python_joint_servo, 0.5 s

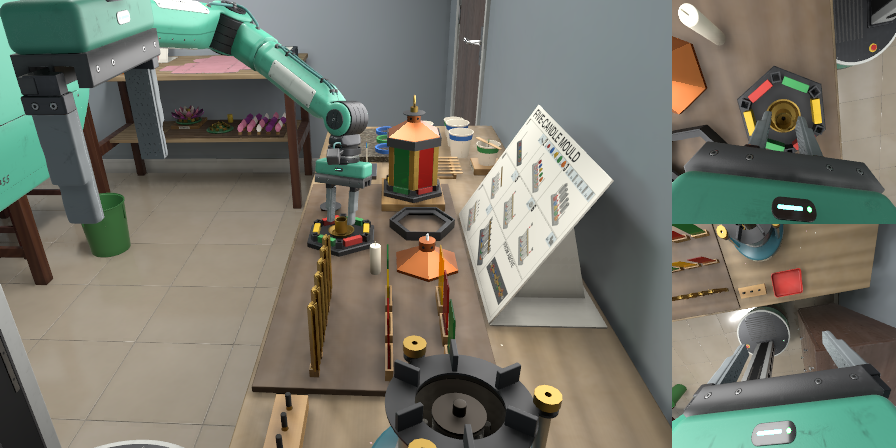R joints 124 68 -101 130 -67 97 -118, 403 -296 434, 0 0 -100, 0 -100 0, 110. L joints 69 65 -97 99 89 -62 -79, 513 372 64, -7 -20 -98, -93 36 -1, 36. Torso joints 734. Base. Camera 594 -660 575, -8 89 -45, 100 7 -3
right.servo_j([2.171, 1.179, -1.771, 2.263, -1.170, 1.700, -2.054])
right.gripper.move(0.110)
left.servo_j([1.211, 1.129, -1.701, 1.724, 1.555, -1.086, -1.377])
left.gripper.move(0.036)
torso.move(0.734)
base.move(0.000, 0.000, 0.000)

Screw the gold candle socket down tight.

left.servo_j([1.187, 1.143, -1.691, 1.801, 1.369, -1.056, -0.724])
